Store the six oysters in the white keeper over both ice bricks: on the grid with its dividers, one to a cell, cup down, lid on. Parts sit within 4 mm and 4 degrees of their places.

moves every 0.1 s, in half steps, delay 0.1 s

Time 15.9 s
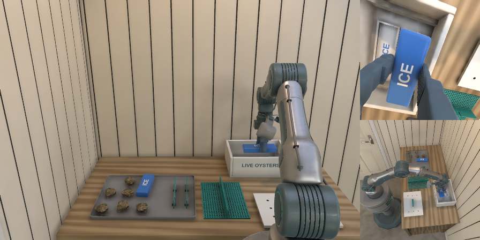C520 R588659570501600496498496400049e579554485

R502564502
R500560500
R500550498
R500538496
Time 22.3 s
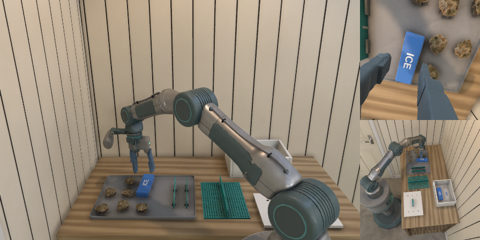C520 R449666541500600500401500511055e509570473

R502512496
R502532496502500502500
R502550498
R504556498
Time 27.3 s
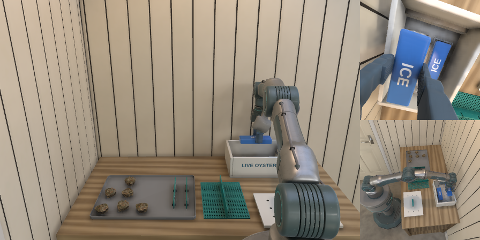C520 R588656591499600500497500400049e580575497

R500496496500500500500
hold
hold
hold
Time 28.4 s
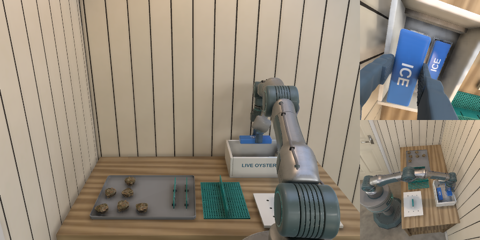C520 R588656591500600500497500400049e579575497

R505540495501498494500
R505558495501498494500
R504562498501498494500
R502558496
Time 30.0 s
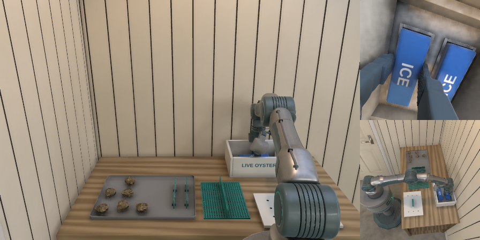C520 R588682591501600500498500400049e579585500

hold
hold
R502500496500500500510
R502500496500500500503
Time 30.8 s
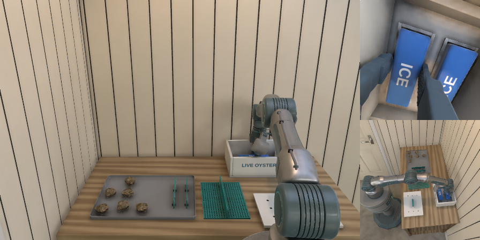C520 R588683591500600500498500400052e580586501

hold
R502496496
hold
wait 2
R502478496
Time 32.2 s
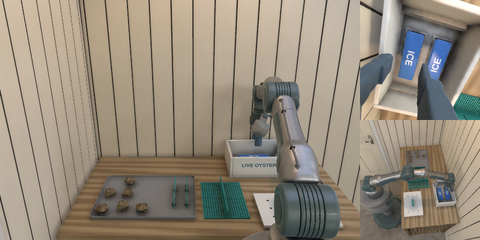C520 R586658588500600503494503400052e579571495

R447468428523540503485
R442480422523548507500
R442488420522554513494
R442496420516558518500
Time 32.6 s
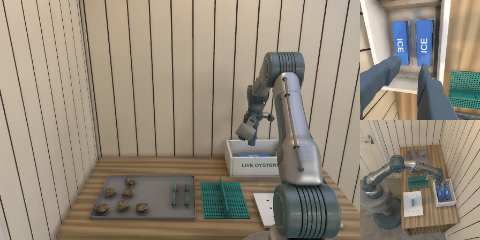C520 R575651574501598520463519409033e573545478

R442500420511560521494
R444502420503560522500
R444504420496560521495
R444508420490560519500
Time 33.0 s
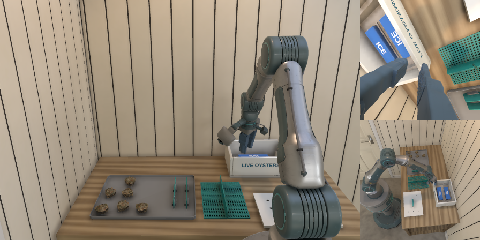C520 R563652557498596527425516436022e568532464

R442510416482558518500
R441512412478558515500
R438518407473558509500
R438524405472552503500
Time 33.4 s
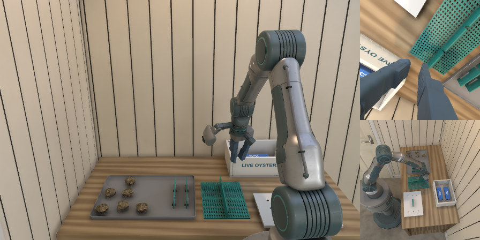C520 R550655539497599516403501474020e563528458

R439528409474542499500
R451530425480528498500
R468528452
R485520476
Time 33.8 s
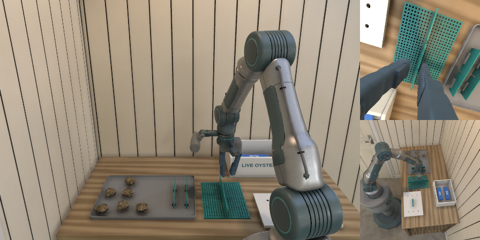C520 R538661522500600501400500501020e556528457

hold
hold
R502498498
hold
hold
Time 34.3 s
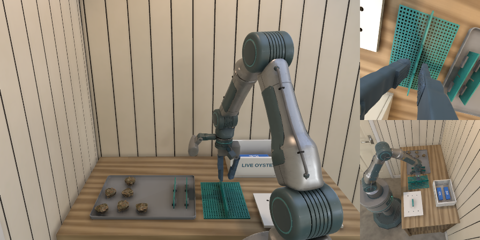C520 R537663520500600500400500501020e555528457

hold
R502498500
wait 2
R500502496
R498518496
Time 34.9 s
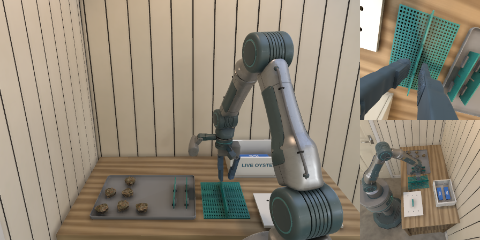C520 R537663521500600500400500501020e555529457

R498540498
R498554500
R498558500
R500552498
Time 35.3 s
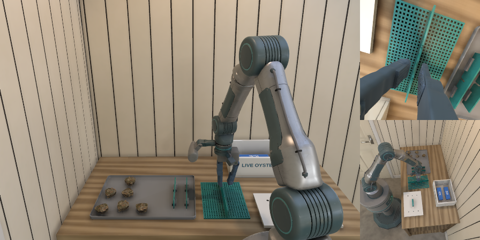C520 R536671521500600500400500501020e553532462

R503544496
R506536497
R506530497
R504516498
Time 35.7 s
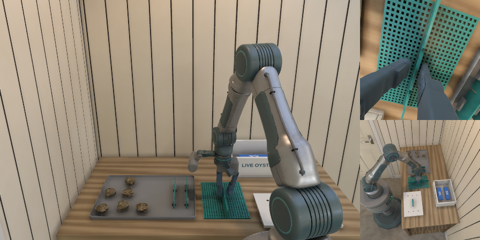C520 R537682521500600500400500501020e552538469

R502506498
R502498498
hold
R502496498500500500480
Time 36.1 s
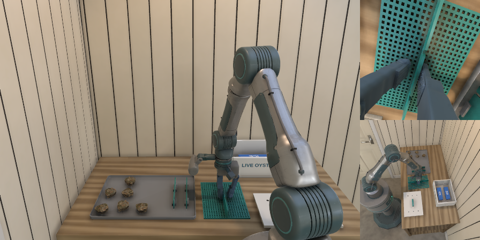C520 R537685521500600500400500501020e551539471

hold
hold
hold
hold
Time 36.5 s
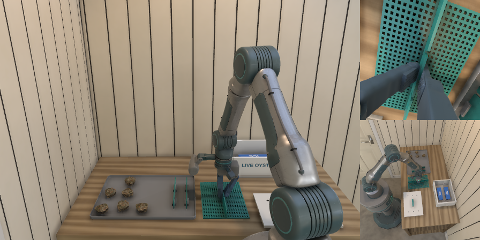C520 R537685521500600500400500501003e551539471

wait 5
R500494498
hold
hold
hold
R502476496
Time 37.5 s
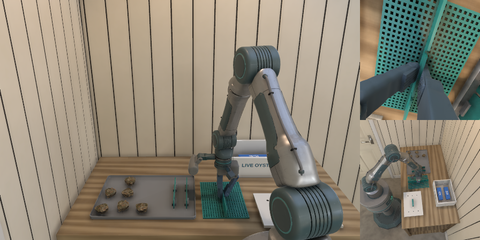C520 R537684521500600500400500501003e551539470

R505452493500498500500
R520422485500486500500
R538402481500474500500
R561396487500464500500
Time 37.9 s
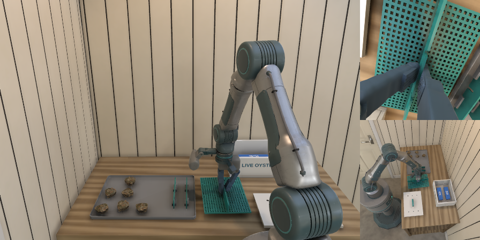C520 R539676520500600500400500497003e554534464

R581404500500454500500
R594420529498446498500
R597436555500440498500
R592454579500436498500
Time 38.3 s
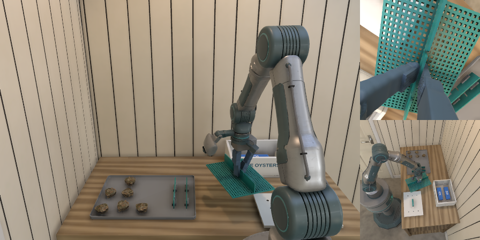C520 R554656521499600500407499464003e564524452

R586464594500434498500
R577476604500432498500
R570484608502432498500
R564490613504436498500
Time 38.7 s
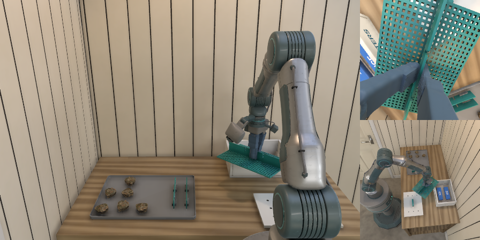C520 R572648540499600499435498424003e571530461

R559494618504440498500
R553502621502444500500
R549510621502450500500
R542518612502462500500
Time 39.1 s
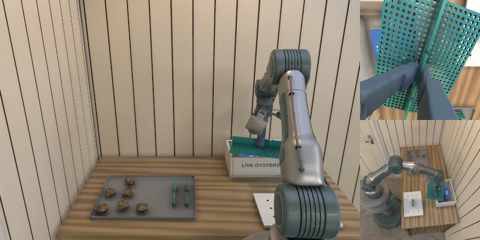C520 R585647566499600499475499403003e577545478

R536524600504472498500
R525530576504484498500
R513532545
R504520520
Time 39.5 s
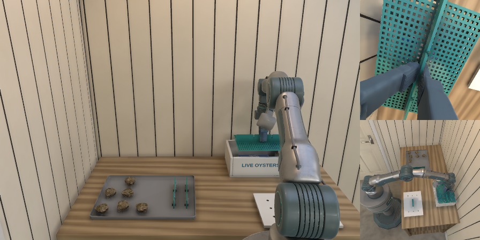C520 R592653587500600499498499400003e581569494

hold
hold
R500498496
hold
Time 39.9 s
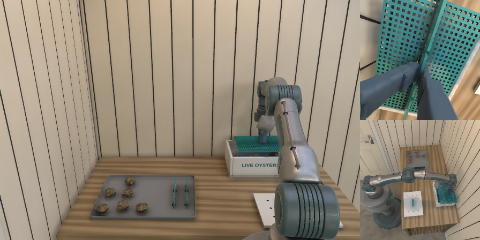C520 R593656590500600500498500400003e581574496

hold
hold
R502498496
hold
hold
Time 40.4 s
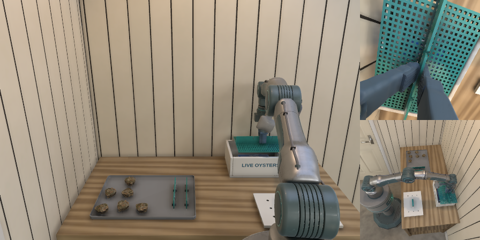C520 R593656590500600500498500400003e581574496

hold
R489490489506498497500
R476486485509498495500
R469486480509500493500
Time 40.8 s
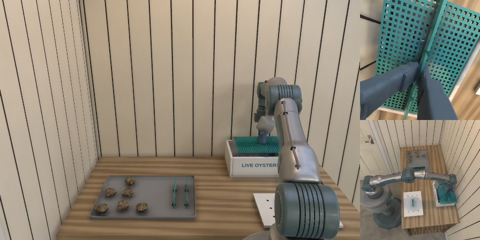C520 R592656590501600501498501400003e581572495

R474496481505500495500
R485508490
R495512495
R497510494500500500500
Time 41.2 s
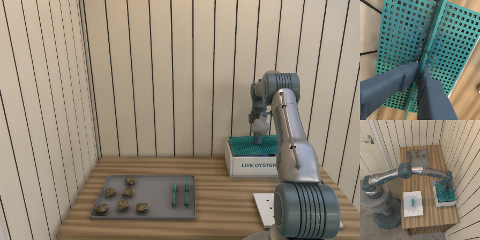C520 R586656587504600506499506400003e577563491

R495502491
R497500490
R499506494498500500500
R502518496496498502500
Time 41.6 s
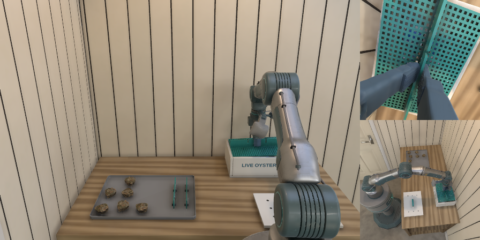C520 R586658586505600506498506400003e576563491

R502528496495498505500
R502536498495500505500
R502540498495500505500
R502540498497500504500
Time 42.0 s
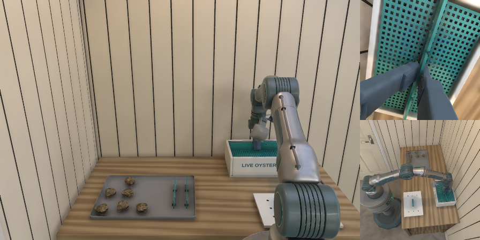C520 R586664586502600502498502400003e577568494

R502536498
R502528498498500502500
R502520498
R502510498
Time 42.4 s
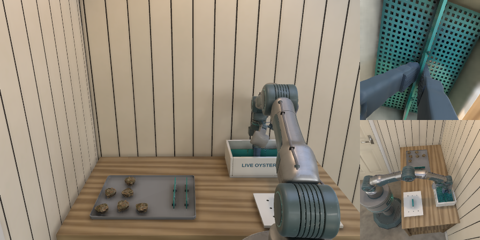C520 R586672586500600500498500400003e578574497

hold
R500498496
hold
hold
R502500498502500500510
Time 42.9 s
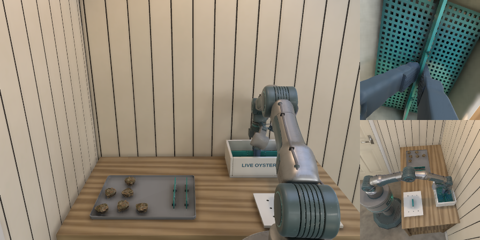C520 R586674586499600499498499400003e579575497

hold
R502498498500500500500
hold
R500496496
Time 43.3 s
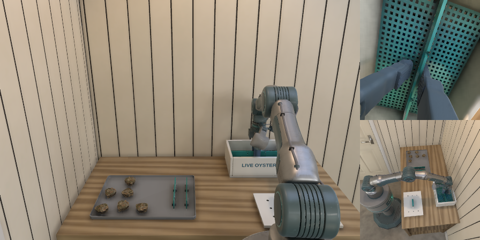C520 R586674586499600500498500400016e579575497

R499496494
R501496494
R501498494
hold
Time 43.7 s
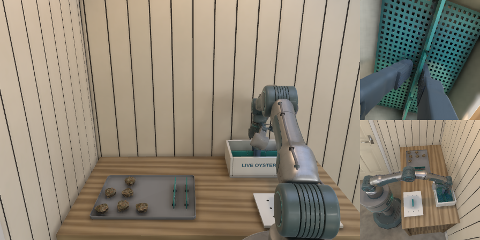C520 R586674586499600500498500400016e579575497

hold
hold
R502478498
R502458498
R502438496
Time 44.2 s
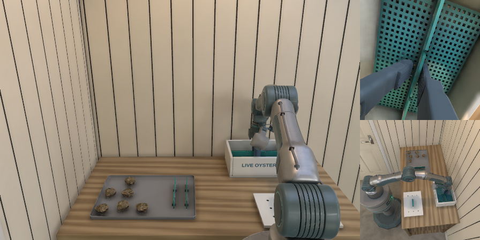C520 R586673586499600500498500400016e579574497

R497432492
R484426484502506500500
R466426468504516498500
R437438443506530497500
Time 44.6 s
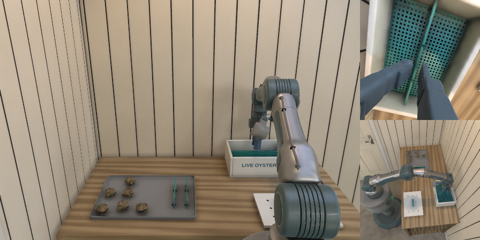C520 R585660585499600500497500400016e578566493

R414458424508542497500
R403478415512554499500
R401490415514562500500
R404498419515564504500
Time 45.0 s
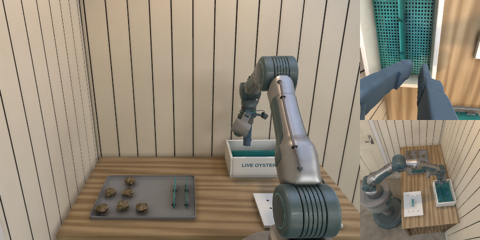C520 R568651571503600507467507406016e568546479

R406502421517566506500
R410508422517566510500
R410510422518566514500
R408514422518566518500
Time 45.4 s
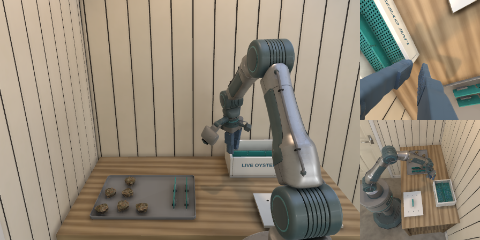C520 R547651554506598518427516434016e558533465

R406518421519564520500
R404522421517558522500
R406524421515552522500
R408530422511544521500
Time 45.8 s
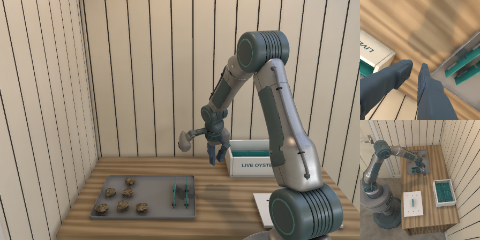C520 R527656537504596529404511476016e550527454

R412538426508534517500
R435540443503520512500
R461534464
R486518484
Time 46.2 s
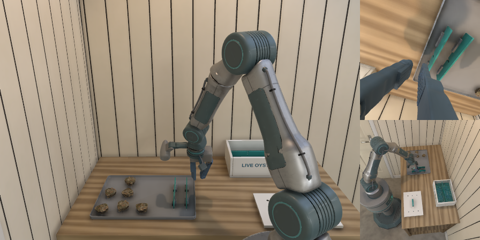C520 R509664523501594535400501501016e540528450

R497506492
hold
hold
hold
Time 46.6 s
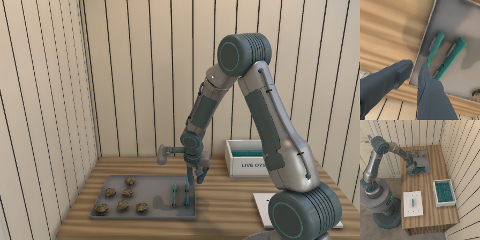C520 R507666521500594534400500501016e539529451

hold
hold
R502496498
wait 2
R502498498
hold
R497500504
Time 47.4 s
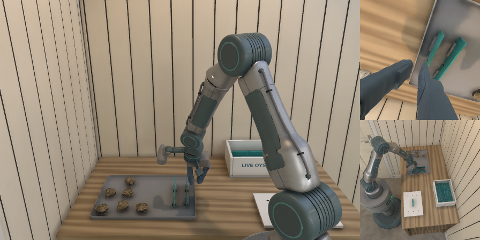C520 R507666521500594534400500502016e539529451

R488506516
R477514529
R470518538
R472522538502502500500
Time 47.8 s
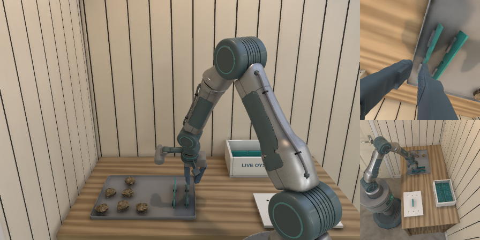C520 R504669526501594534400500502016e537531454

R482528530
R491534523
R498536518
R502534514
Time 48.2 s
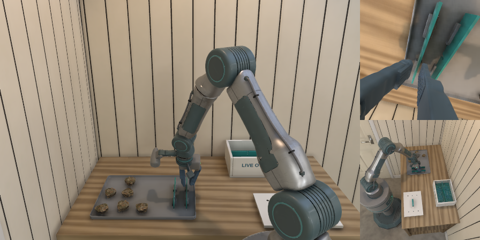C520 R500676532501594534400500503016e532538461

R503530510
R505522505
R504510502
hold
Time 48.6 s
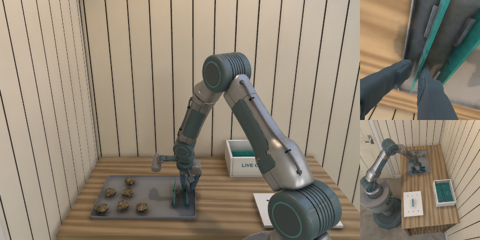C520 R501682535501594534400500502016e530543465

hold
hold
R500498498500500500484
hold
hold
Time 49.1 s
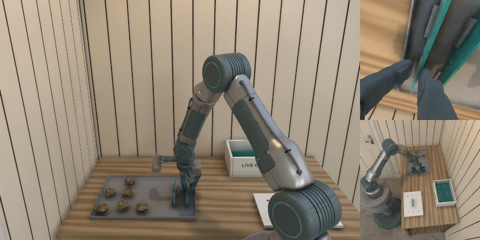C520 R501683535501594534400500502016e530543466

hold
hold
hold
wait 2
R502480496
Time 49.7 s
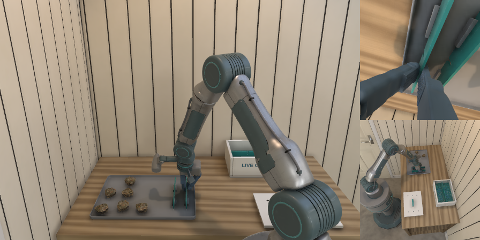C520 R501683535501594535400500502003e530543466

R502462498
R513442505
R526432517
R548432534
